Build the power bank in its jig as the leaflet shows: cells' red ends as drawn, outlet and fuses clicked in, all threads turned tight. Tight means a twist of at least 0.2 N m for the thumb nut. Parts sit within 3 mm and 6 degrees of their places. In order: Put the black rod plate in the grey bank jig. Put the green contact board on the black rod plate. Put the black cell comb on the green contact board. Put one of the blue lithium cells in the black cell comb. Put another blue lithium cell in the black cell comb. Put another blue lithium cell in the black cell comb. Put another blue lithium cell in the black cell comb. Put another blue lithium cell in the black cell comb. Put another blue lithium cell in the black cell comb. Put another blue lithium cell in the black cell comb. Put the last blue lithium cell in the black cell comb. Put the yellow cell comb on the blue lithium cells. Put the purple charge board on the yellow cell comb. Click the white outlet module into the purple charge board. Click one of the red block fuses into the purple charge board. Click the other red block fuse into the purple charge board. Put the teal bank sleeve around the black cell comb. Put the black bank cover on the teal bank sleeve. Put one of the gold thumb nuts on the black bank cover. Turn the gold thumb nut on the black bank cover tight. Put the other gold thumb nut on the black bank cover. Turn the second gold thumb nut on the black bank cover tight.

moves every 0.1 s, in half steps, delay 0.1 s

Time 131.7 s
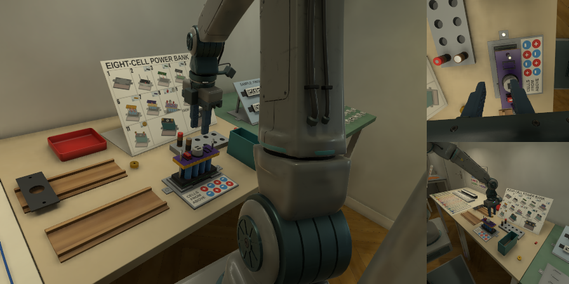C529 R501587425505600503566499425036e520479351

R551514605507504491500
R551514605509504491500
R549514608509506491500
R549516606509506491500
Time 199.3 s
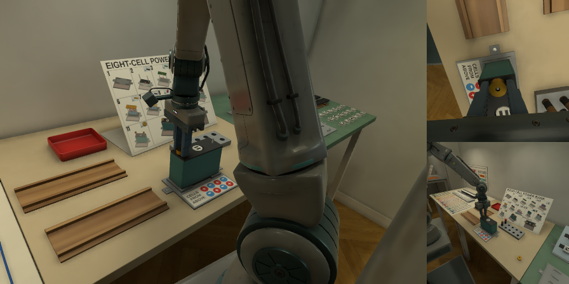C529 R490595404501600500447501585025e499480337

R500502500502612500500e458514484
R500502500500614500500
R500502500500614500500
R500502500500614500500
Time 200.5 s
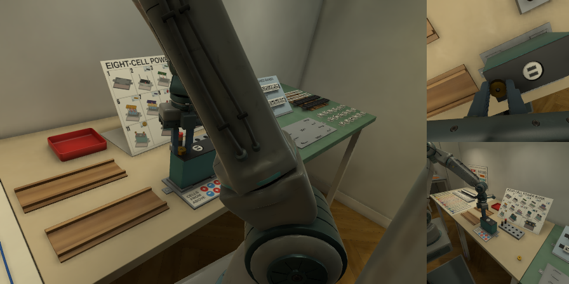C529 R490595405501600501592499540024e480488331

R500502498500584500500
R500502500500568498500
R500502500500530500500
hold
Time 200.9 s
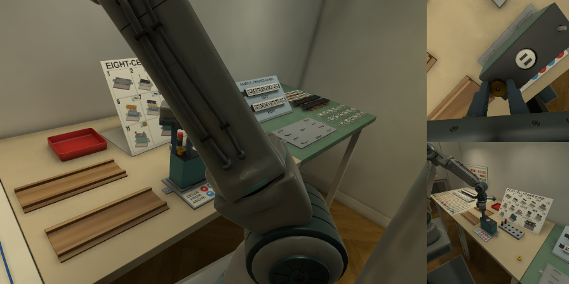C529 R490595404501600500600499501026e473493329

hold
R500502500500500500510
hold
hold
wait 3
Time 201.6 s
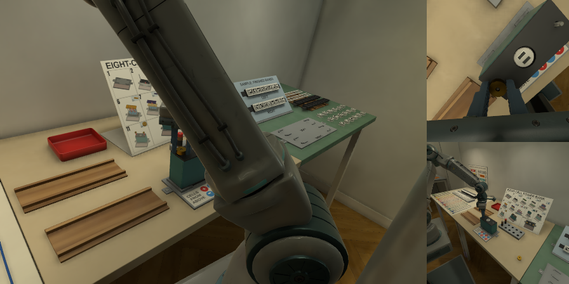C529 R490595404501600500600499498030e472493329

hold
hold
R500478500e493504489
R502458502500498500500e488506479
R509446507500494500500
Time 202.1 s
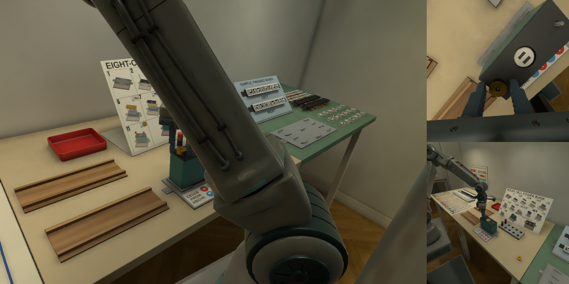C529 R490594404501600500600499498035e472493328

R520450516500490500500
R541470532500480500500
R561496546498468500507
R570510555498462500500
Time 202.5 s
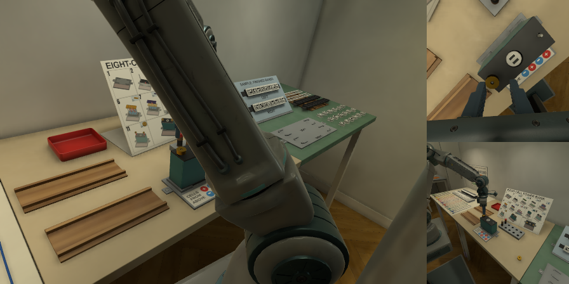C529 R494584408501600501600499506035e474491328

R572512557500462500500
R570512555502462500500
R570514555502462500500
R570514557500462500500
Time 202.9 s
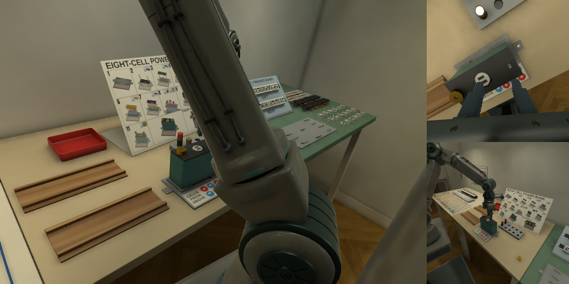C529 R508587419500600500595500533042e482490344

R572512555500462500500
R572512555502462500500
R570512555502462500500
R568516555502464500500
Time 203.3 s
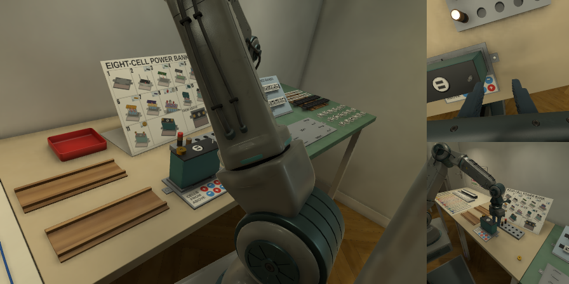C529 R523589430500600499582500557042e489492358

R568520553500464500500
R568524551500462500500
R568528551502462500500
R564534552502462500500
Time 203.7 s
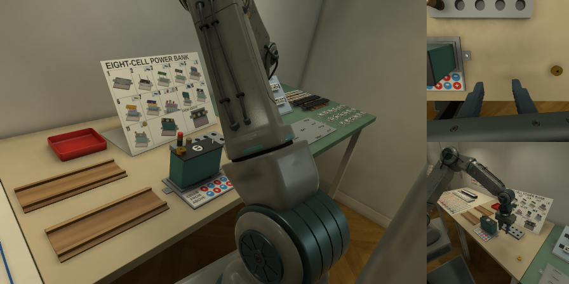C529 R537593441500600499564500577042e498497372

R563538550502462500500
R563542550500462500500
R563542548500464500500
R561544548502464500500
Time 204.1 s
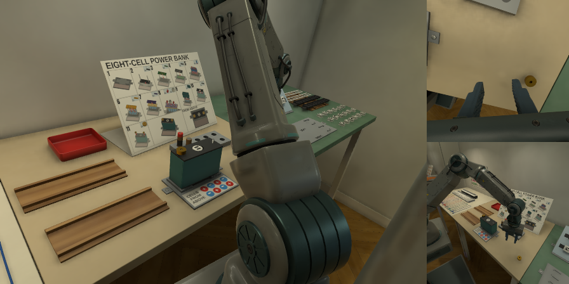C529 R551601452500600499541500591042e508504384

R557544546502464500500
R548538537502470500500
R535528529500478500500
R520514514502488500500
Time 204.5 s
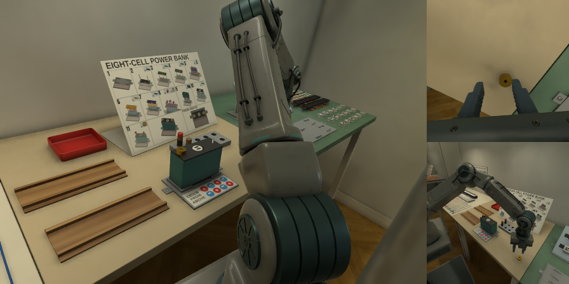C529 R562610461500600499517501599042e519514394

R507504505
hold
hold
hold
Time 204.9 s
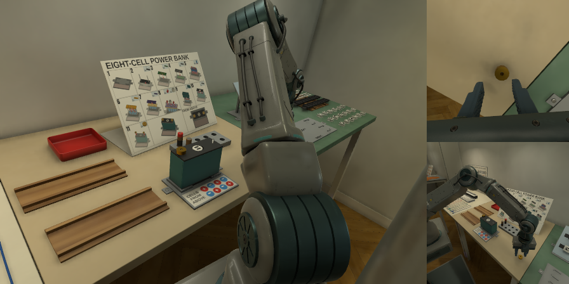C529 R565612463500600500512500599042e521515396

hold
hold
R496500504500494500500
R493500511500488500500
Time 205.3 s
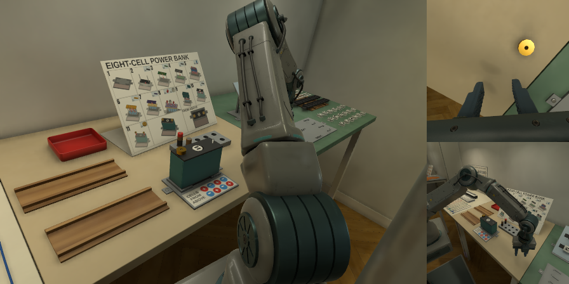C529 R565612463500600500512500599042e521515396

R486500520500480500500
R481500526500472498500
R477500529500466498500
R477498529500466500500
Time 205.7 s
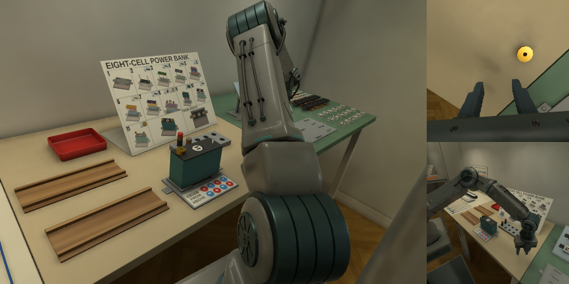C529 R562612466501600500498500600042e521517397

R477498530500466500500
R477500530500466500500
R477500529500468500500e497522512
R480498524500472500500e497518510
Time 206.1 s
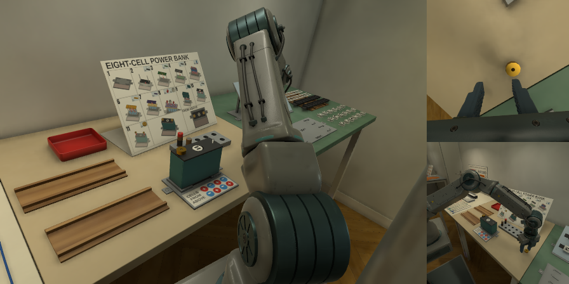C529 R557612473501600500474500596042e522520398

R487498515500482500500
R495500507
hold
R500500500500500500500
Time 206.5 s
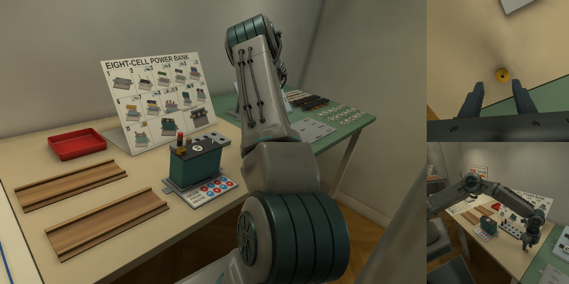C529 R555612476501600500461500592042e521522400

R500502500
R496518504
R491538511
R491546511
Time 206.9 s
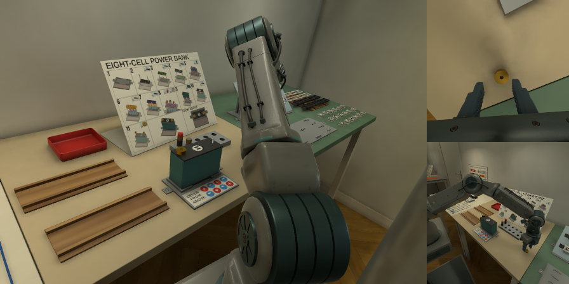C529 R554614477501600500461500592042e522523400

R495542507
R498524500
hold
R500500500
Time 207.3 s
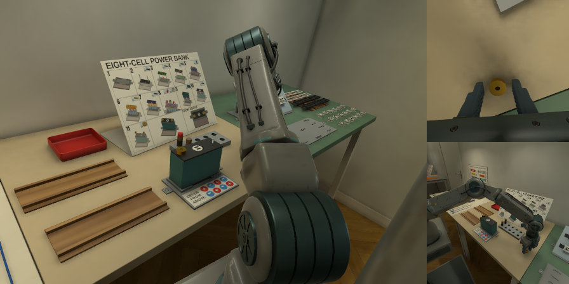C529 R553621478501600500461501592042e522528403

hold
R500500500500500500460
R500500500500500500460
R500498500500500500466
R500500500
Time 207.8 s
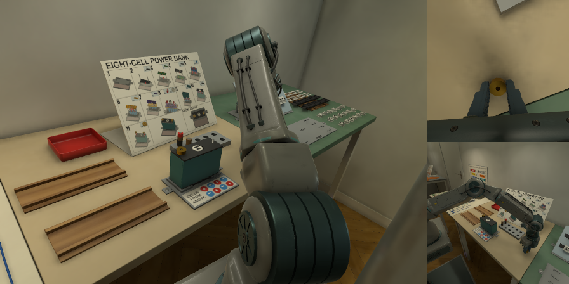C529 R553621478501600500461501592024e522528403

hold
hold
hold
R498478496500498500500
R493458489500492500500
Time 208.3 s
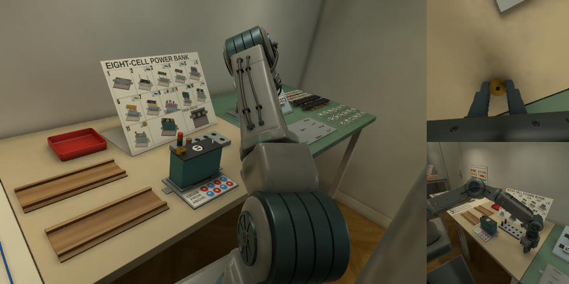C529 R553621478501600500461501592024e522528403

R477452470500480500500
R461464450500468500500
R452468441500462500500
R452466439500460500500
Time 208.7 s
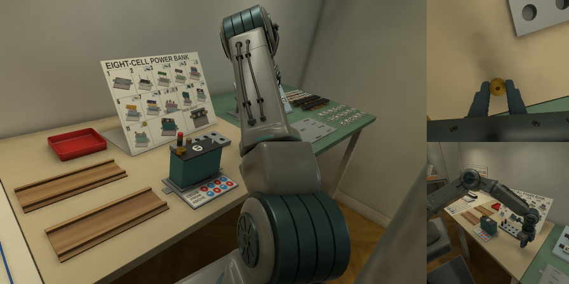C529 R547612471501600500446500584024e518518397

R452466439498460500500
R452468439498460498500
R452468439500460498500
R452468439500460500500
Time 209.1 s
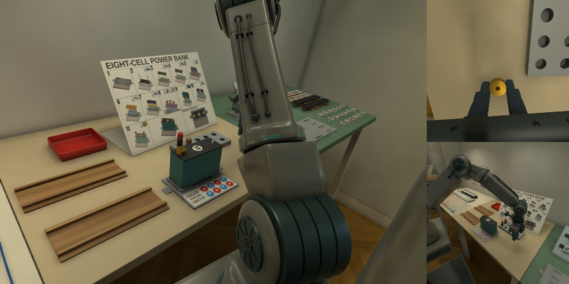C529 R537606458501600500424500565024e513505386

R452466439498462500500
R452468441498462500500
R452468439498460500500
R452468439498460500500
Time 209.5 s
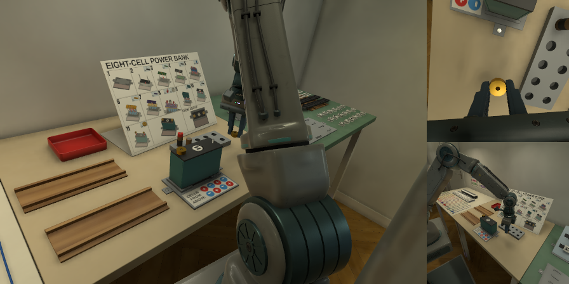C529 R527599446501600501409500542024e511494374

R452468439500460500500
R454468440500462500500
R454468438498462500500
R454470440498462500500
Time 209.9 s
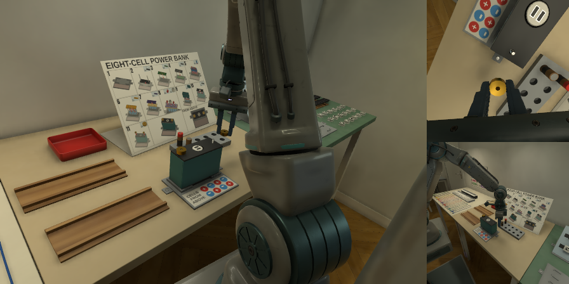C529 R517592433500600501401500515024e512485361

R463484454498470500500
R475500468500480500500
R488508485500490500500
R496504496
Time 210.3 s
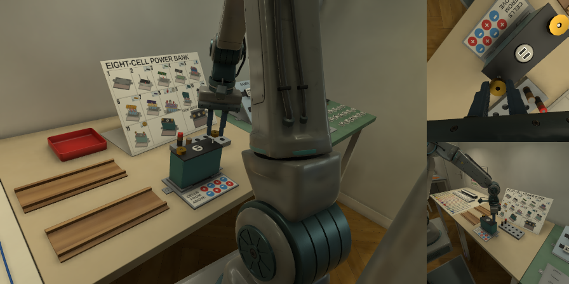C529 R510590424500600500400500495024e513480353

hold
hold
R500504500498500500500
R502508498498500498500
R502512500
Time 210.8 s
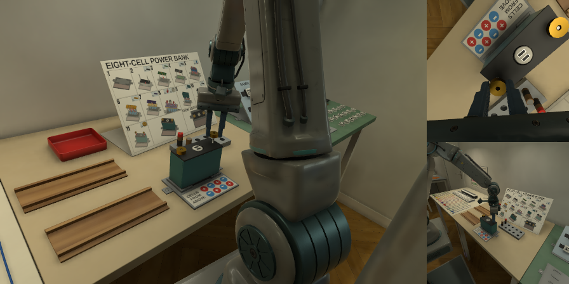C529 R510591424500600500400500495024e513481353

R500510500
R500508500
hold
hold
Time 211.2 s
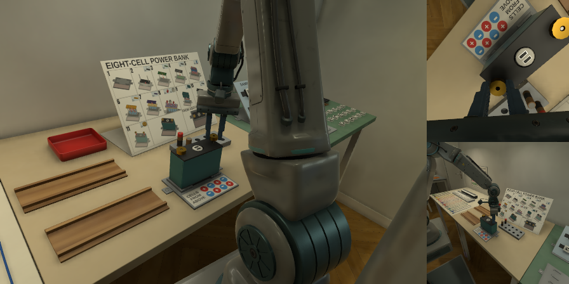C529 R510593424501600499400501495024e512481354

hold
R500504500
R500508500500506500500
R500508500500542500500e482506502
R500502500500582500500e474506499
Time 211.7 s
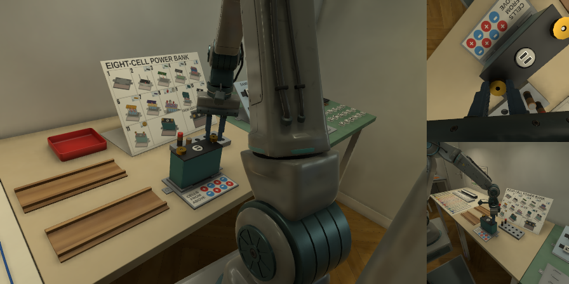C529 R510594424501600499400501496024e512481354

R500502502500604500500
R500504502500608500500
R500504500500608500500
R500504500500608500500
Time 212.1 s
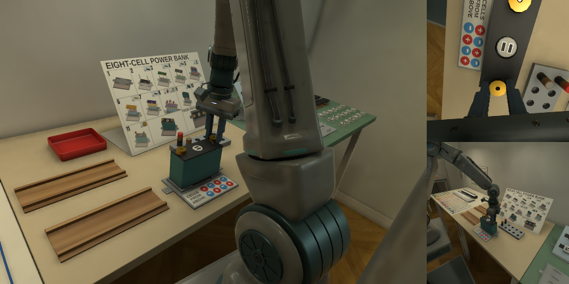C529 R511594424501600499418501557024e507483354

R498504502500608498500
R498504502500608498500
R498504502500610500500
R500504500502610500500e457516496
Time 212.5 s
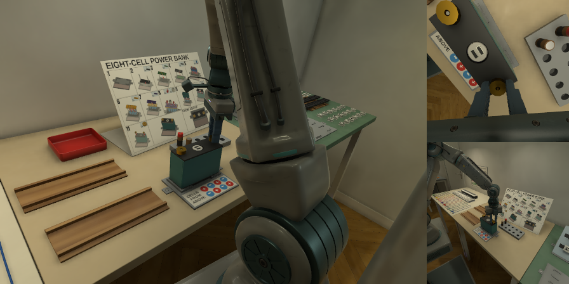C529 R511594424501600499481502598024e501484353

R500504500502608500500
R498504502500608498500
R498504502500608498500
R498504502500608498500
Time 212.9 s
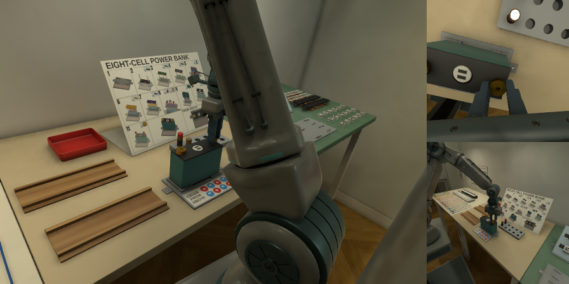C529 R511594424501600499555501584024e493487352

R500506502502608500500
R500506502502608500500
R498506502500610498500
R498506502500602498500
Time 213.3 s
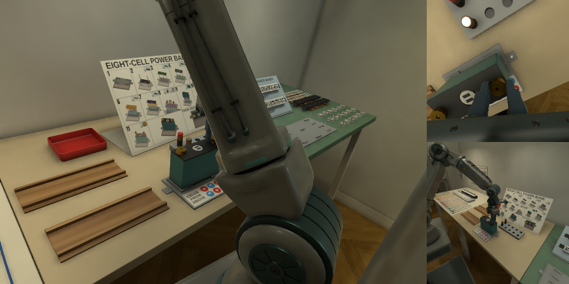C529 R511593424500600499597500523024e484492352

R500506502500566498500
R500506502
hold
R500506502500500500500
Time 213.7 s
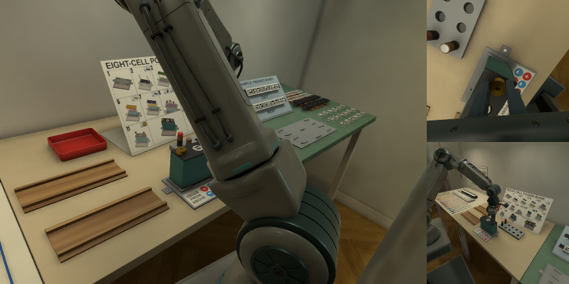C529 R510593424501600499597499474024e478497352

R500506502500494500512
R500506502500456500500
R500504502500416500500
R502498500500394500500
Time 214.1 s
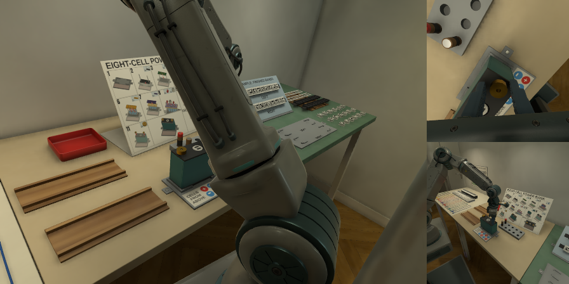C529 R510594424501600499600499494036e479496352

R500498500500390500500
R498500500500390500500
R500498500500390502500
R500498500500390502500
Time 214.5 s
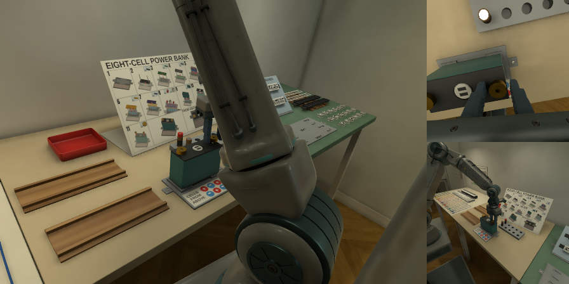C529 R510594424501600499575500566036e488490352

R502498500500390500500
R500500500500390500500
R500500500498390500500
R500500500498390500500
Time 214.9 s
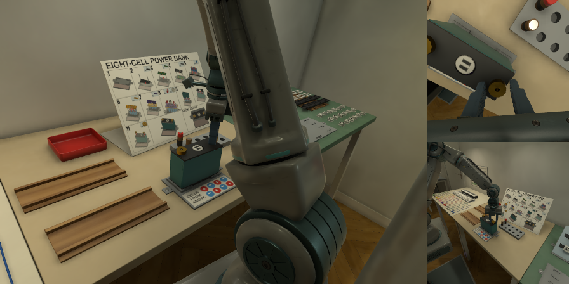C529 R510594424501600499506501600036e498485353

R500500500500390500500
R500500500500390502500
R500498500500390502500
R500500500498390500500
